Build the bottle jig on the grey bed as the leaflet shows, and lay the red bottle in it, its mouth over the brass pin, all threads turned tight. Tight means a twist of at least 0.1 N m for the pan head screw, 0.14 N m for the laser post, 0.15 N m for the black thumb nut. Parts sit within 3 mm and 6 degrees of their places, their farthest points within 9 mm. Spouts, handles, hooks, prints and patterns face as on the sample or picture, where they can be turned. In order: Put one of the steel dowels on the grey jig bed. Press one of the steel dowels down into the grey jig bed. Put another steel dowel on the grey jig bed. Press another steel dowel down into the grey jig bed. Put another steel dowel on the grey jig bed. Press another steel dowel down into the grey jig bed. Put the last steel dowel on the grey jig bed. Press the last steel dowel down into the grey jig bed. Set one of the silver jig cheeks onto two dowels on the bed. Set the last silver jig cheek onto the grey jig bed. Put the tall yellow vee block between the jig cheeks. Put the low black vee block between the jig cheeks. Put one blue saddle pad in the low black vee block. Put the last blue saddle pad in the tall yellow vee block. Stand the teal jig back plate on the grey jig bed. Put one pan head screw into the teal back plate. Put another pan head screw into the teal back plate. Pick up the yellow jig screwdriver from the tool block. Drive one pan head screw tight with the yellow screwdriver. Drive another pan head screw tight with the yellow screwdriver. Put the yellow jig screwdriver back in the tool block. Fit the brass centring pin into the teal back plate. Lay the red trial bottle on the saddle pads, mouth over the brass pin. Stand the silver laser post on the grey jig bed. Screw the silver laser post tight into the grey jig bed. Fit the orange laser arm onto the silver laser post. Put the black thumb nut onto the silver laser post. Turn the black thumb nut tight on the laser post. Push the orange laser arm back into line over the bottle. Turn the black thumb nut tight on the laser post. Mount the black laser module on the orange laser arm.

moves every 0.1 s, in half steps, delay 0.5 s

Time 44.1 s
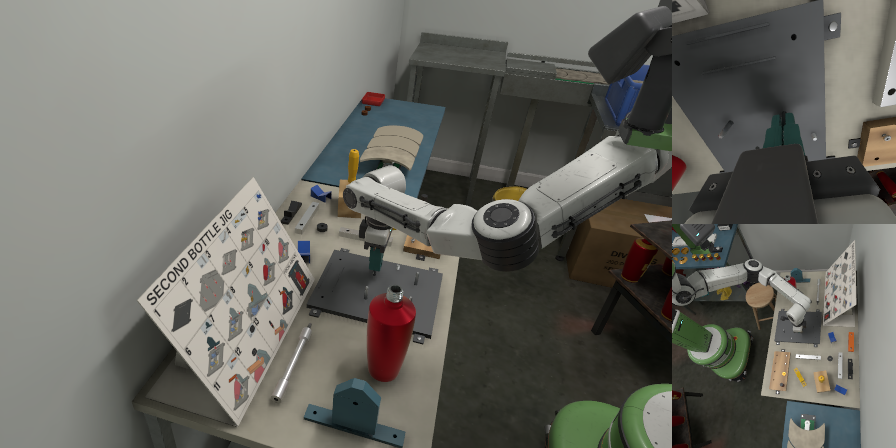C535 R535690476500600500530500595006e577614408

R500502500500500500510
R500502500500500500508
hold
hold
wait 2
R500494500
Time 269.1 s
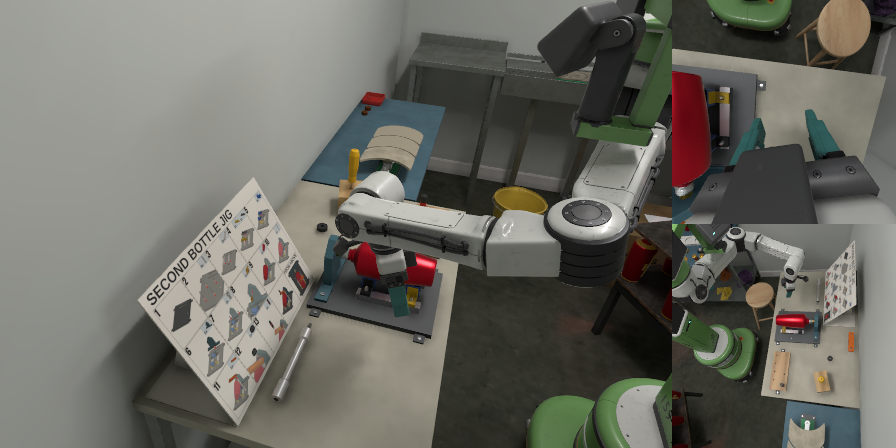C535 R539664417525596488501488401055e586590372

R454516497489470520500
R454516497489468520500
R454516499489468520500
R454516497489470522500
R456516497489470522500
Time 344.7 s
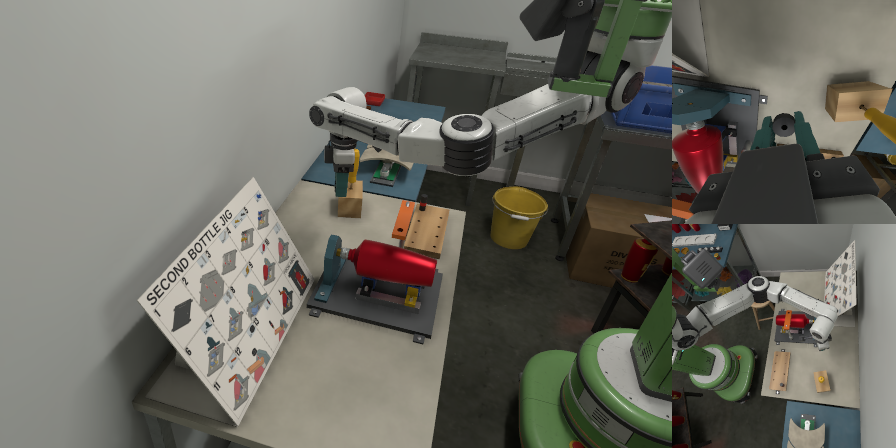C535 R513658516499600500492500600030e568594454

R584492424500464498500e578506422
R584500424502466498500e584512428
R580504428500468498500e586512434
R559516446500476498500
R535528469500484498500
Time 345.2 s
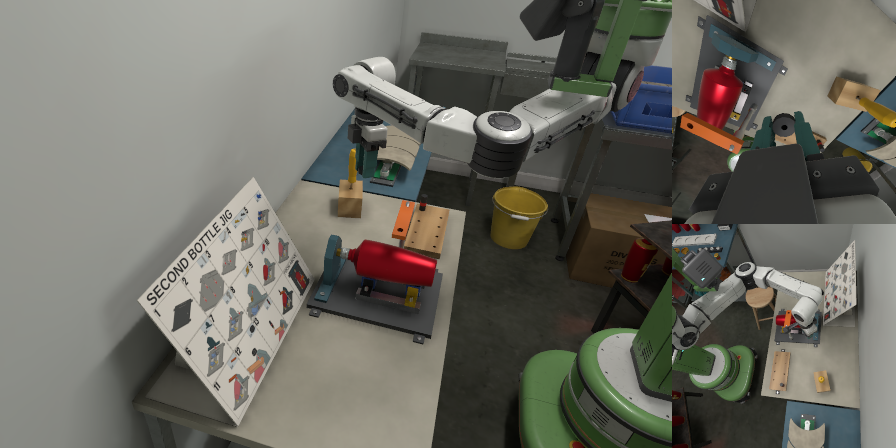C535 R528638502499600500459500591030e578587437

R514528486
R504518496
R500510498
R500506500
hold
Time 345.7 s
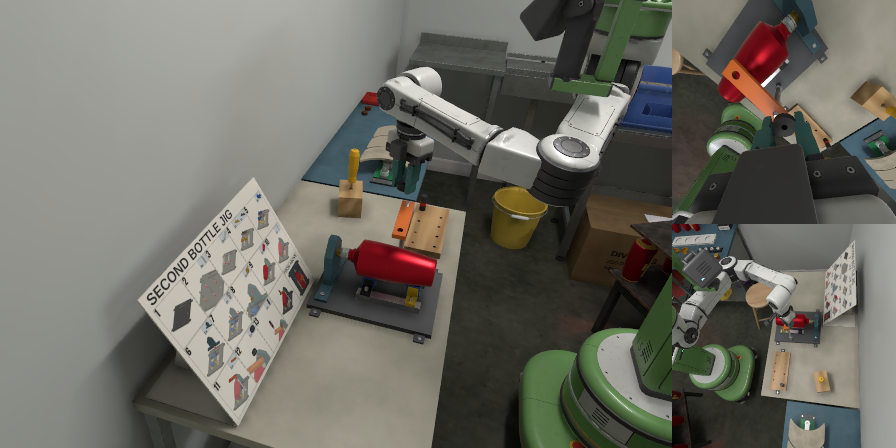C535 R548639484499600500435500576030e599590420

hold
hold
hold
hold
R502502502
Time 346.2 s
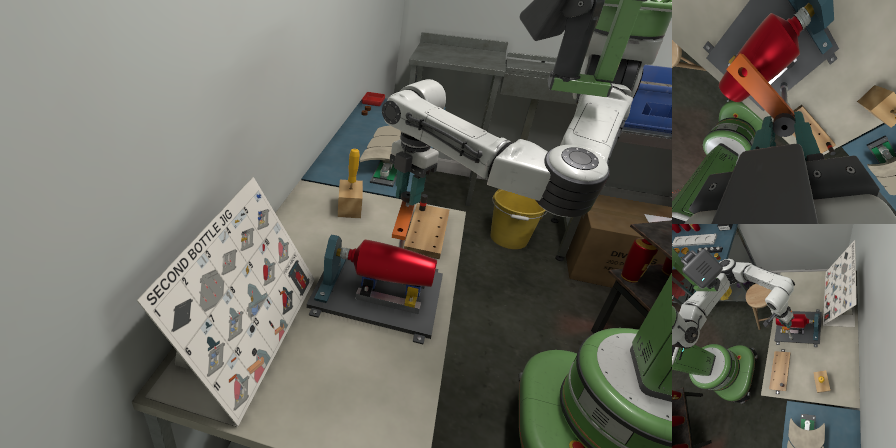C535 R550643482500600500433500574030e602593419

R504504504500498500500
R504510504
R502514502
R500510502
R500504500
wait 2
R500500500500546500500e500488496
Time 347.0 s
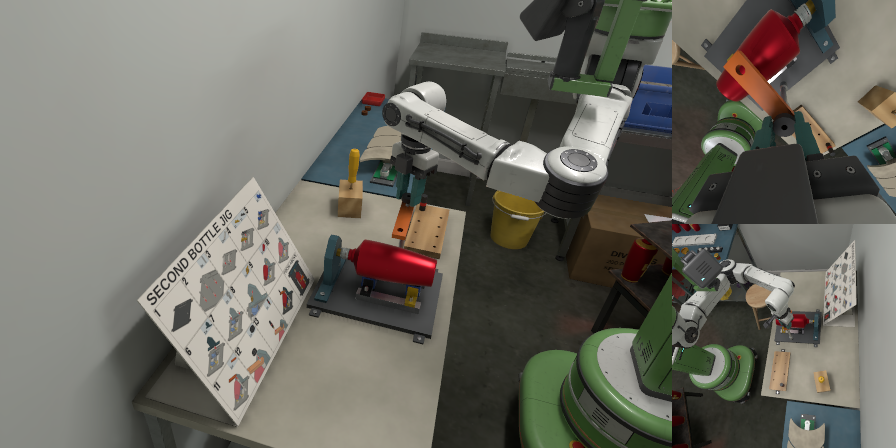C535 R550645483500600500432500573030e602594419

R500500500500590500500
R500500502500610500500e498480496
R500500502500612502500
R500500500500612500500e498478496
R500500500500612500500
R500500500500612500500
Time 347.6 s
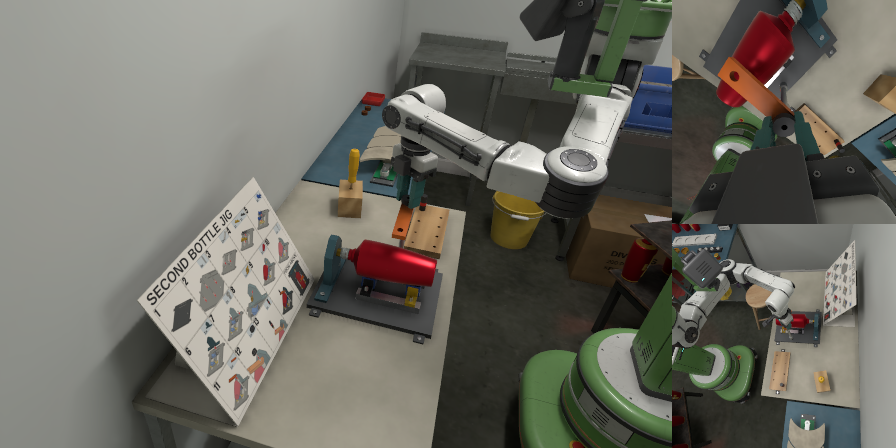C535 R550646483500600500449500586030e602594419

R500500500500612500500
R500500502500612500500
R500500502500612500500
R500500500500612500500e502508500
R500500500500612500500
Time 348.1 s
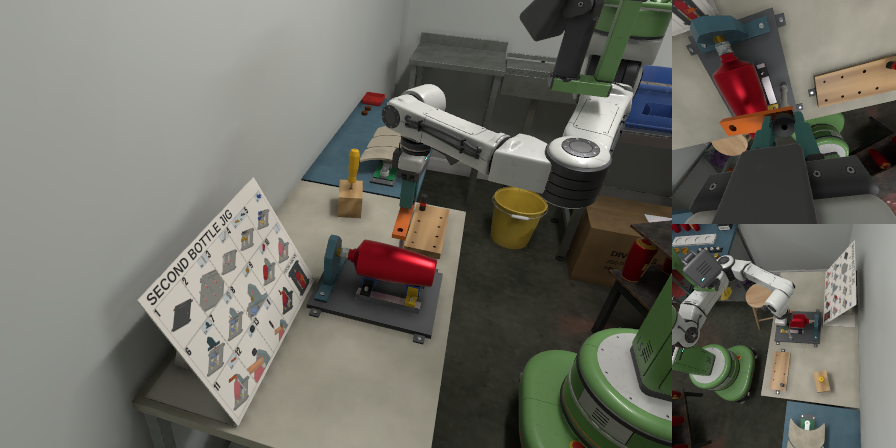C535 R550646483500600500546500589030e601589418

R500500500500612500500e502508500
R500500500500612500500
R500500500500612500500
R500500500500612500500e500500500
R500500500500612500500
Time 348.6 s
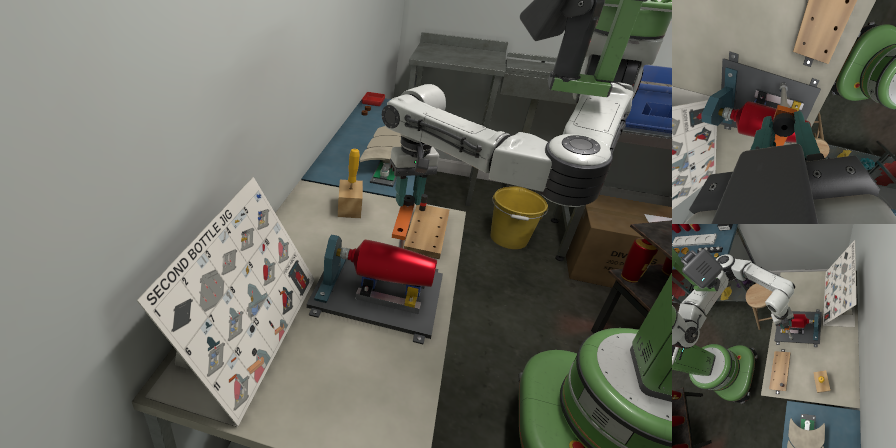C535 R550646483500600500600500507030e601588418

R500500500500612500500e500502500
R500500500500612500500
R500500500500612500500
R500500500500612500500e502502498
R500500500500604500510
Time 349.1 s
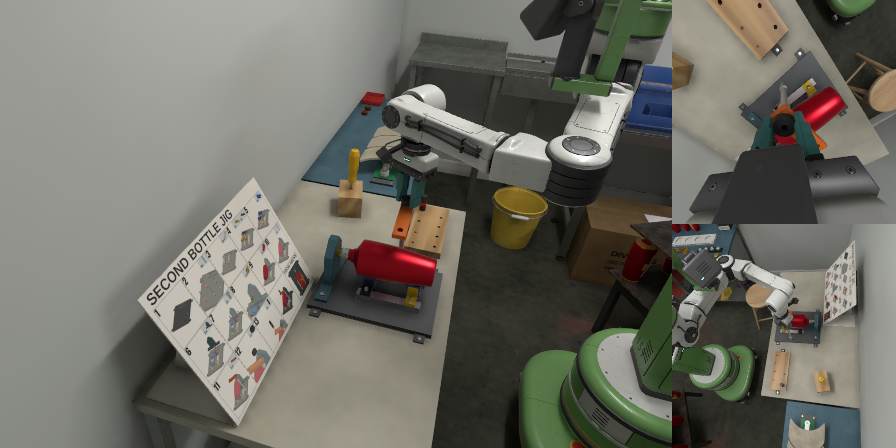C535 R550646483500600500559500419030e601588418

R500500500500566500509
R500500500500526500500
hold
hold
hold
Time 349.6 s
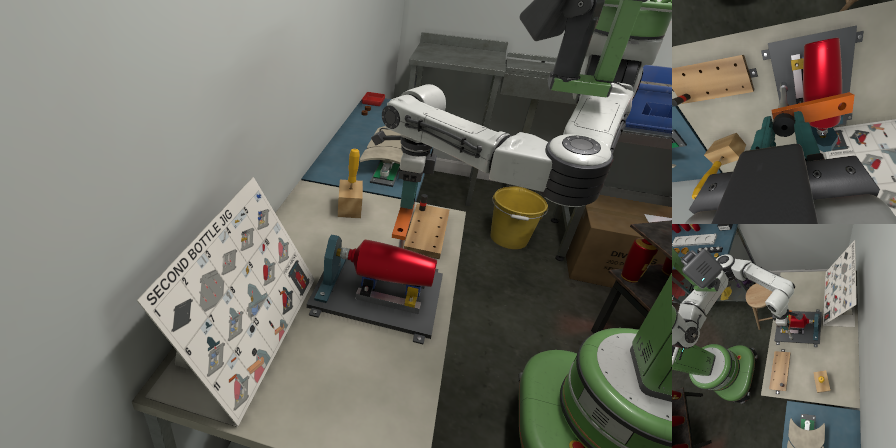C535 R550646483500600500463500407030e601588418

R502500500500454500500
R502500502500410500500
R500500502500392500500
R500500500500390500500e502516502
R500500498500388500500
R500498500500388500500
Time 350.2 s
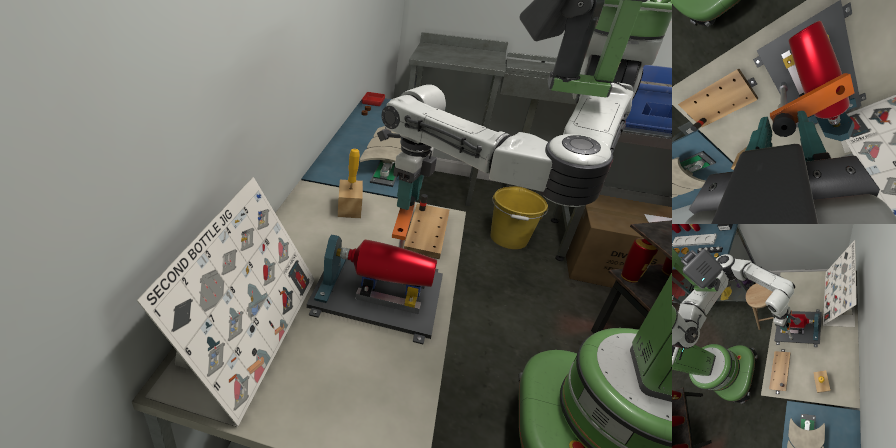C535 R550646483500600500445500417039e601588418

R500498502500390500500
R500500500500390500500e502518504
R500500500500390500500
R500500500500390500500
R500500502500390500500e498496500
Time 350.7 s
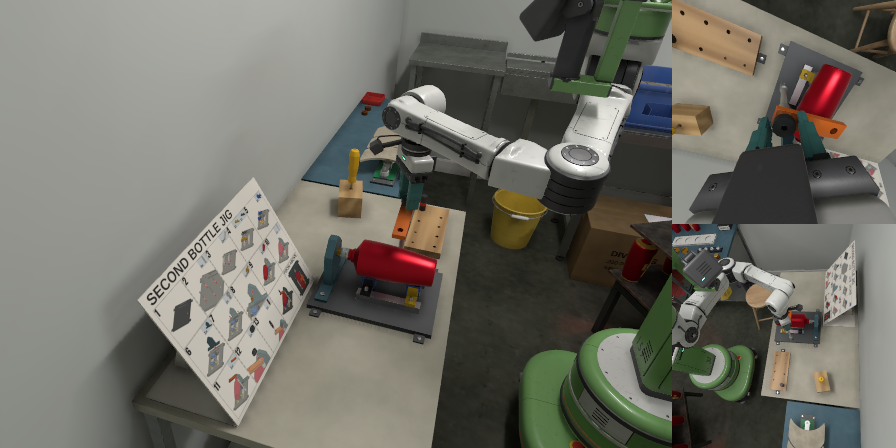C535 R550646483500600500533500405039e602592418

R500500500500388500500e496486500
R500498498500388500500
R502500500500390498500e500512504
R502500500500390498500e498490498
R500498500500390500500e498490498
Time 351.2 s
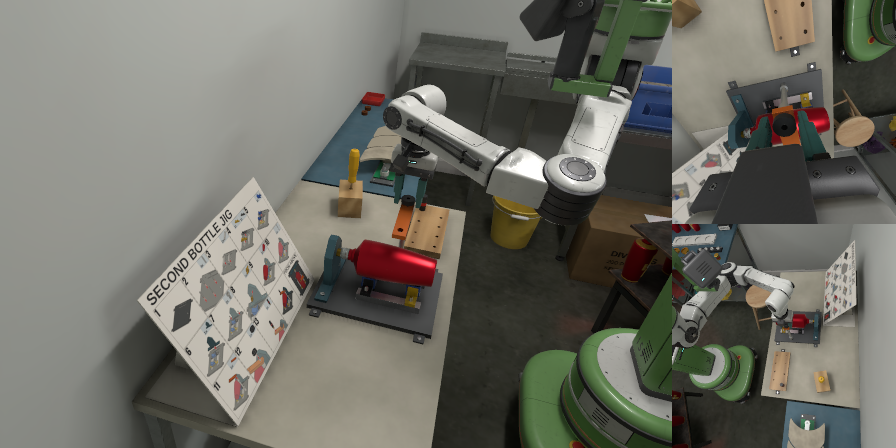C535 R550646483500600501597500477039e603598419

R500498500500388500500
R500500502500388500500e500502500
R500500500500390500500e498488498
R500498498500390500500
R500500500500388500500e502514502
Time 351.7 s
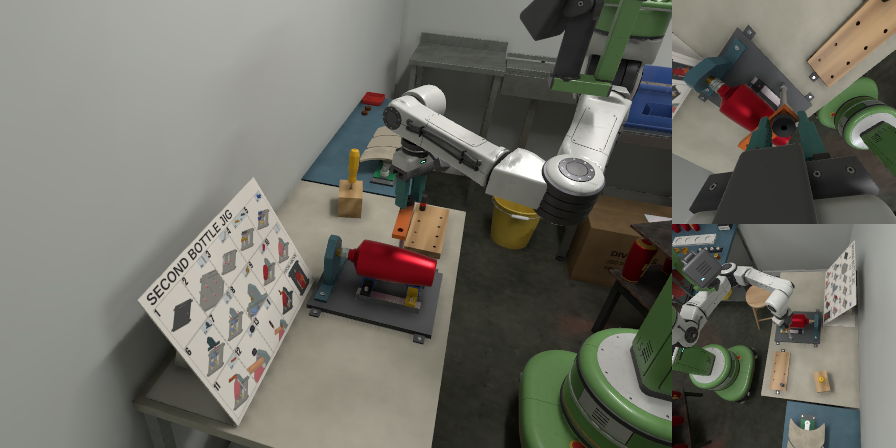C535 R550646483500600500572500570039e602597419

R500500500500388500500e500492498
R500500500500390500500e500488496
R502500500502390500500
R502500502502390500500e502512502
R500498500500396500500e498484496
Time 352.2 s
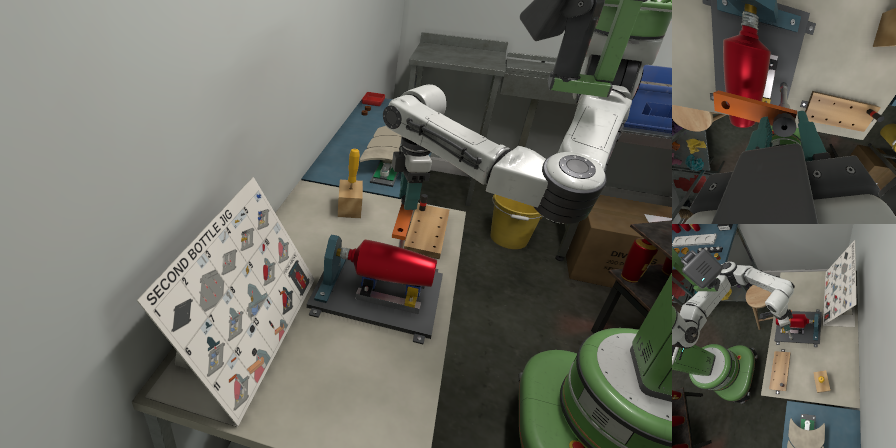C535 R550646483500600500480500598039e602597419

R500498500500434500500
R500500500500474500500
hold
R500498500500500500461
hold
